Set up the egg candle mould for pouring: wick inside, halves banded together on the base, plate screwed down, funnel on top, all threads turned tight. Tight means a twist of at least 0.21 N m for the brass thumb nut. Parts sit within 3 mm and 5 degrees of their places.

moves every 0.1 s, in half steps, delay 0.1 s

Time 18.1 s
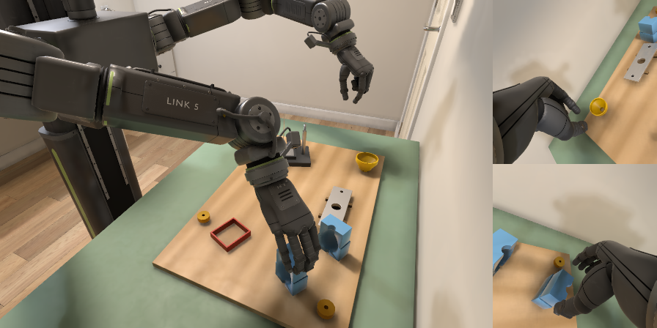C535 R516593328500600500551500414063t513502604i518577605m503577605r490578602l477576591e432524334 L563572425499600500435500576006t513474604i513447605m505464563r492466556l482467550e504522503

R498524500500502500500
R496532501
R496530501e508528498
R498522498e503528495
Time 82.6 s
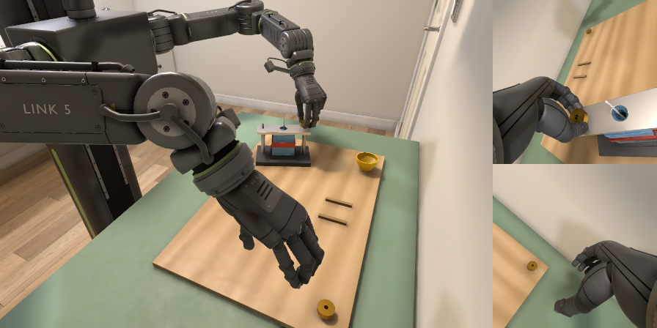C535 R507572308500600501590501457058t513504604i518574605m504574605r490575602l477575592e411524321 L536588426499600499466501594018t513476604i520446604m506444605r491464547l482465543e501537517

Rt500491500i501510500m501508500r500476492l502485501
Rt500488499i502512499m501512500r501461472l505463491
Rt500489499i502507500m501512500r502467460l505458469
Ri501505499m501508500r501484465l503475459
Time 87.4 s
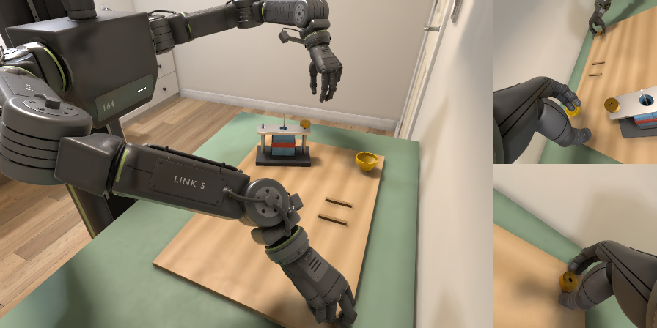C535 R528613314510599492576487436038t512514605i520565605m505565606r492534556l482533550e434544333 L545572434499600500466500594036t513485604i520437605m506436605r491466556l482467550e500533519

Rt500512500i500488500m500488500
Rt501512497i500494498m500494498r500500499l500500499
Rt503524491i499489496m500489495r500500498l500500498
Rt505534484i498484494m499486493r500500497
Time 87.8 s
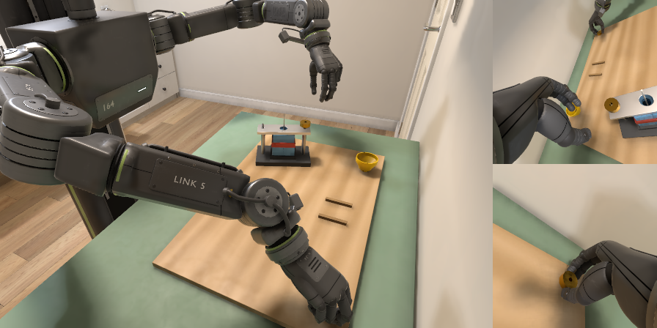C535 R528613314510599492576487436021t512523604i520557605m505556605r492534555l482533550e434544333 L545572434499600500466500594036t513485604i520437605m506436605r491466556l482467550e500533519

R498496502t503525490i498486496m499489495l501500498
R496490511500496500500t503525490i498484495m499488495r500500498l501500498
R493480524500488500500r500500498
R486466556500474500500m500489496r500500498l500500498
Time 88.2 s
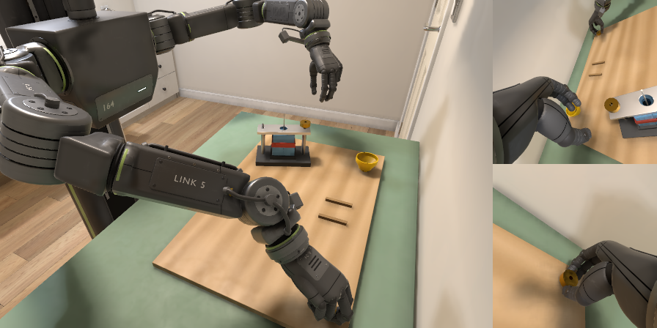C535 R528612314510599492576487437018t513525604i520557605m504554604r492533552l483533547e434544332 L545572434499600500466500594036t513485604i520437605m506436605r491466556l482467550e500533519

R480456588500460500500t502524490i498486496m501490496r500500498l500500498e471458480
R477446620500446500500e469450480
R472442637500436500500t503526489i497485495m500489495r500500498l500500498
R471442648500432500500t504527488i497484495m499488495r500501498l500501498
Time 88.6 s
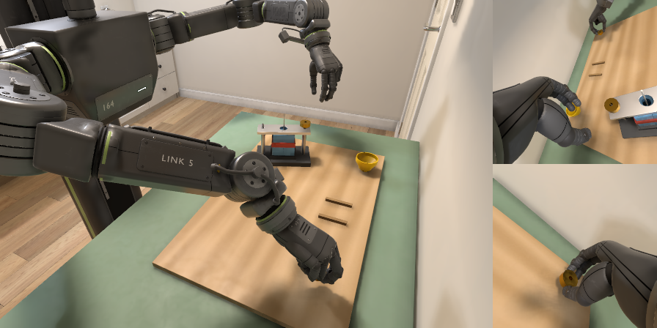C535 R525605329512599494588487455018t512525604i521557605m506554604r492533550l482533545e430538329 L545572434499600500466500594036t513485604i520437605m506436605r491466556l482467550e500533519

R469442652500428500500t504528488
R470444654500428502500t504527488r500501499e495458503
R470444656500428502500i498484495m500489495r500501499l500501499e504456511
R471448658502426502500t503526489i498485495e514456519
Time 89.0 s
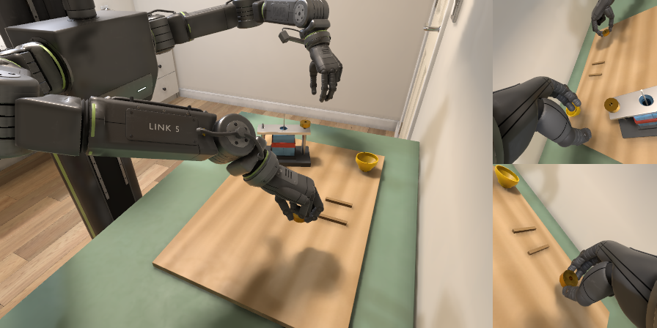C535 R521596353513599498599487492018t512525604i520557605m505554604r492534548l482534543e426531327 L545572434499600500466500594036t513485604i520437605m506436605r491466556l482467550e500533519

R471454660502426502500e522462524
R471458660502426500500e529470529
R471462660500426500500t503525489m500490496r499501499
R470466662500424500500
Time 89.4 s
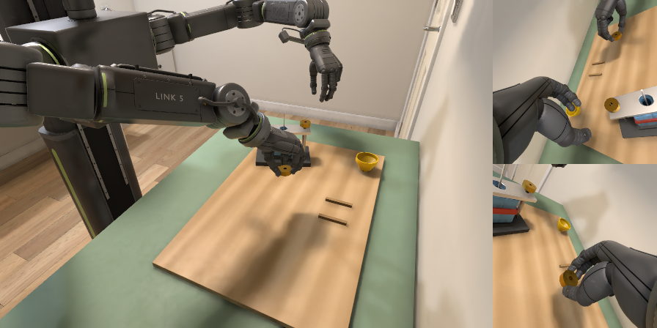C535 R517589378512599503594488532018t512525604i519557605m505554604r492535548l482535543e429524331 L545572434499600500466500594036t513485604i520437605m506436605r491466556l482467550e500533519

R470470662502424502500
R470474664502424502500
R470478662502424502500
R472482655502428500500e566542557
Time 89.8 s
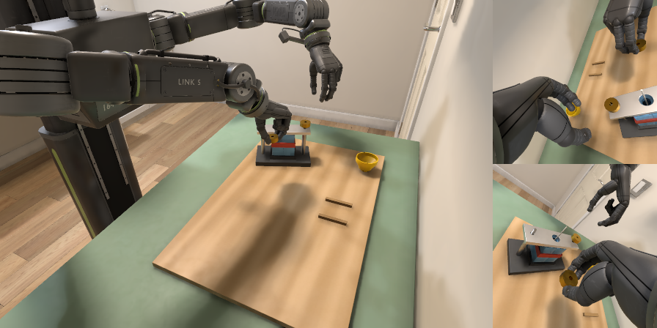C535 R512584404509599507573488567018t512525604i520557605m505554604r491536547l482535543e436525336 L545572434499600500466500594036t513485604i520437605m506436605r491466556l482467550e500533519

R473488641502434500500e562542560
R480496605502452500500
R486506567502468500500t503524490
R491510533
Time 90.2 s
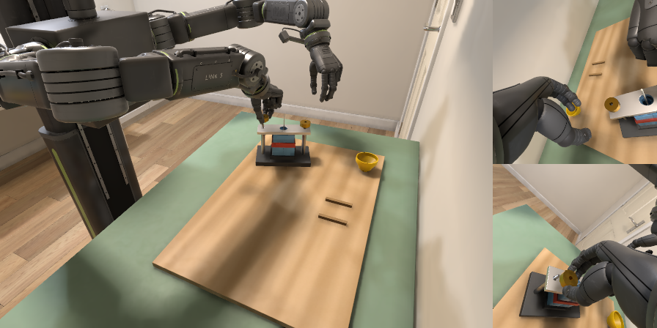C535 R509583425506599510546489588018t512525604i520557605m505554604r491536547l482535543e446530346 L546572434499600500466500594036t513485604i520437605m506436605r491466556l482467550e500533519

R494512511
hold
Rt501517494i499489497m500494498
Rr500501500
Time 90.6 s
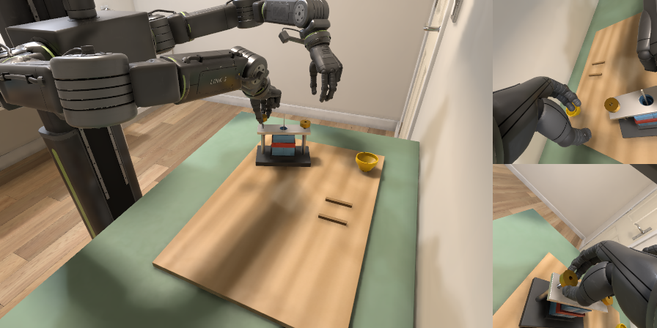C535 R508584428505599511542488590018t512525604i520557605m505554605r491536547l482535543e448533348 L545572434499600500466500594036t513485604i520437605m506436605r491466556l482467550e500533519

hold
Ri499490497
hold
R498500498500500502500
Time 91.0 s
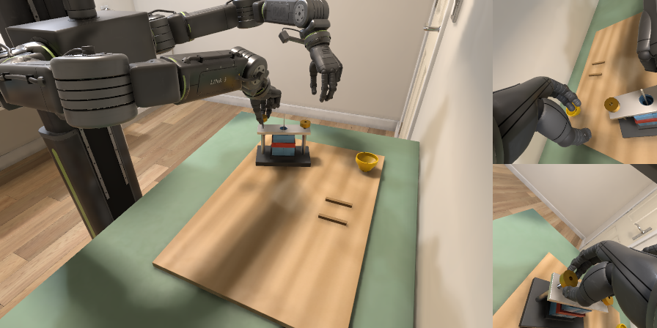C535 R508585428505599511542488590019t512525604i520557605m505555605r491536547l482535543e448533348 L546572434499600500466500594036t513485604i520437605m506436605r491466556l482467550e500533519

R500500498499500504500t503519493i498489497m500492497
R500502498497500505500t503520493i498488497
R500506498
R500508500
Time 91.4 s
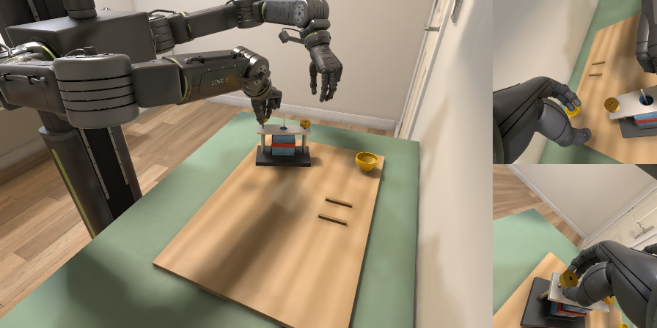C535 R509585428503599510542490590018t512525604i520557605m506555605r491536547l482535543e448534348 L546572434499600500466500594036t513485604i520437605m506436605r491466556l482467550e500533519

R498510498
R498510498
R498510498
R498510498
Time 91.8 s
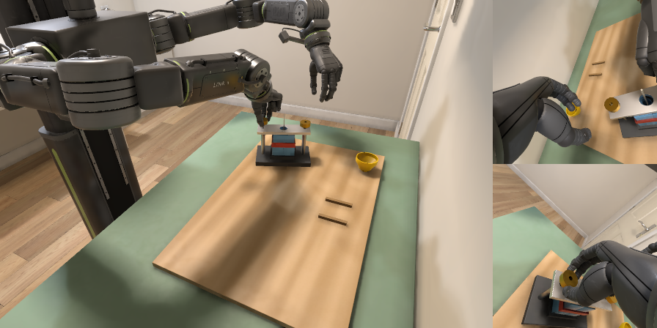C535 R509587428503600510542490590018t512525604i520557605m506555605r491536547l482535543e449534349 L546572434499600500466500594036t513485604i520437605m506436605r491466556l482467550e500533519

R498510500t503519494
R496508501
hold
R496504499500504500500t503520493
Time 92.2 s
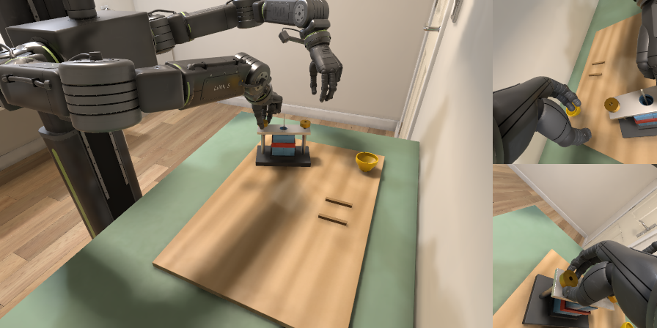C535 R509588428503599510542490590019t512525604i520557605m506555605r491536547l482535543e449535349 L545572434499600500466500594036t513485604i520437605m506436605r491466556l482467550e500533519

R496504499500510500500t504522491i498488496m499491496
R496504499500526500500t504525490i498486495m499490496e497464503
R496504499500544500500t505526489m499489496
R494504499500562502500t505528488i497484495m499488495e494412522
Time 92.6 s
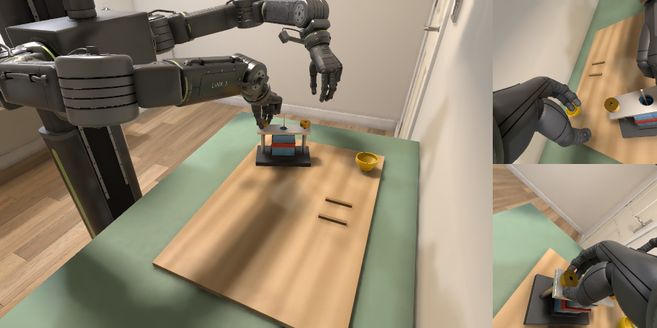C535 R509588428504599509550490586018t511525604i520557605m505554604r491536547l482535543e448533349 L545572434499600500466500594036t513485604i520437605m506436605r491466556l482467550e500533519

R494504499500576502500t505528487e498424527
R494504499500580502500
R494502501500580500500t505527488m500489495
R496502501502568498500t505526489
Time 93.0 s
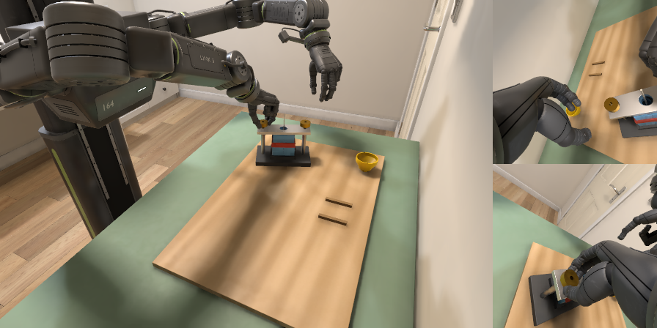C535 R508588428506600507579491560018t512526604i519558605m504554604r491536547l482535543e448521352 L545572434499600500466500594036t513485604i520437605m506436605r491466556l482467550e500533519

R496502501502552498500
R498502500502534498500
Rt504525489m501490496
Ri499484495
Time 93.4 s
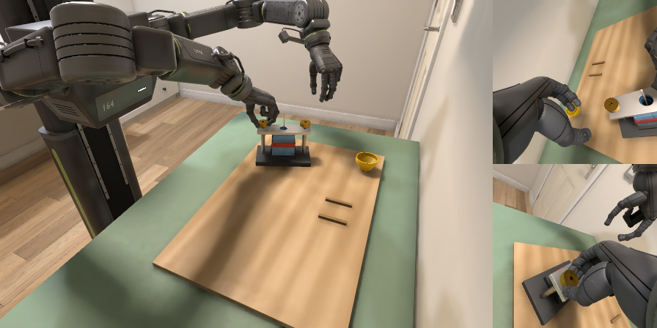C535 R508588428509599505593490536018t512526604i519557605m504554604r491536547l482535543e449521354 L545572434499600500466500594036t513485604i520437605m506436605r491466556l482467550e500533519

Rt504525490i499485495m500491497
hold
Rt504525490
L496500499t500501500i500499500m500499500
Rt503524490i498486495 L490508492
L480520484
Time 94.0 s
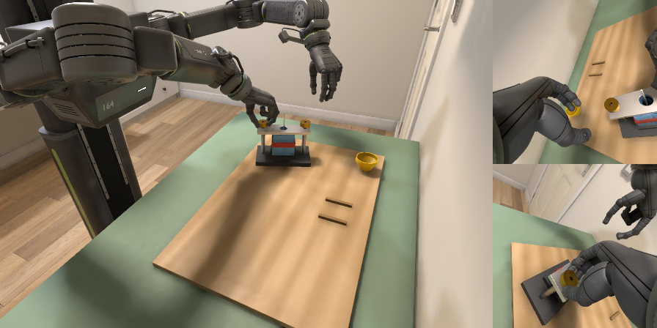C535 R508588428509599505594490534018t512525604i520557605m504554604r491536547l482535543e449521354 L545572434499600500466500594036t513485604i520437605m506436605r491466556l482467550e500533519

L465538471500502498500
L453550461e507506486
L453548463
Rt504525489 L463536471
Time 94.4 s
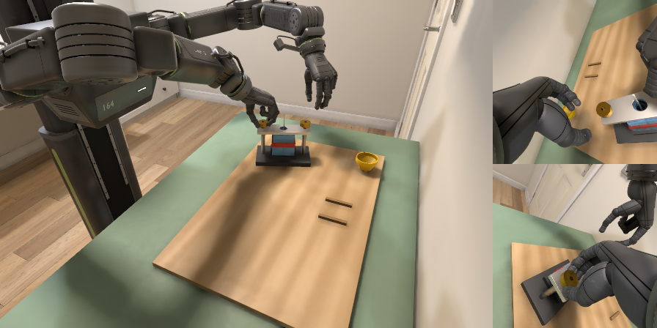C535 R508588428509599505594490534018t512525604i520557605m504554604r491536547l482535543e449521354 L541577430500600500466500594038t513486604i520436605m506435605r491466556l482467550e501534519

L476524483
L486514491
hold
Rt504527489i498484495m500490496 L495502497
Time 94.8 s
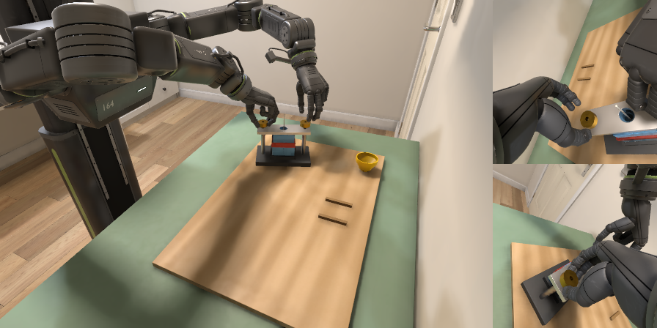C535 R508588428509599505594490534018t512525604i520557605m504554604r491536547l482535543e449521354 L537582426500600500466500594038t513486604i520436605m506435605r491466556l482467550e501535517

hold
hold
hold
R498504500 L498508500
R498506500 L498516498
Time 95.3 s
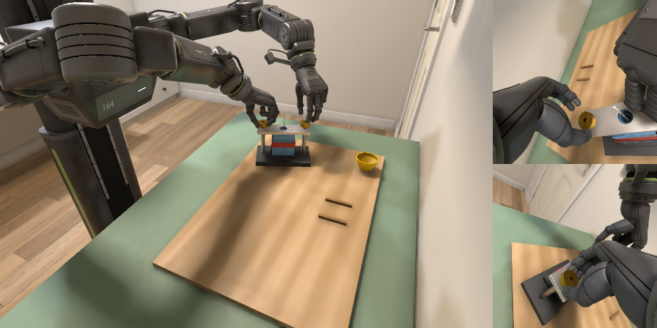C535 R508588428509599505594490534018t512525604i520557605m504554604r491536547l482535543e449521354 L536583426500600500466500594038t513486604i520436605m506435605r491466556l482467550e501535517

Rt504526489i498485495m500491496 L498524498
L498524500
L495520507
L491514514
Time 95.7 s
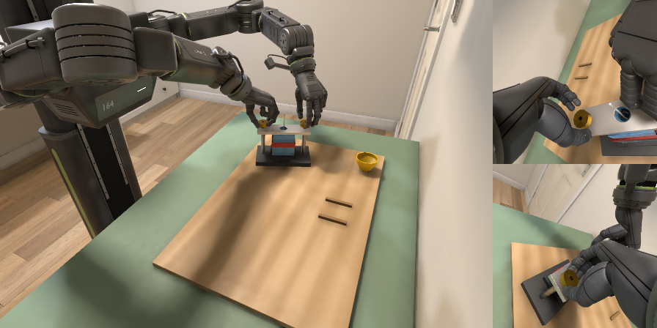C535 R508589428509599505594490534018t512525604i520557605m504554604r491536547l482535543e449522354 L536586426500600500467500594038t513486604i520436605m506435605r491466556l482467550e501536517

L476508511
L461504508
L455500510
L457500520
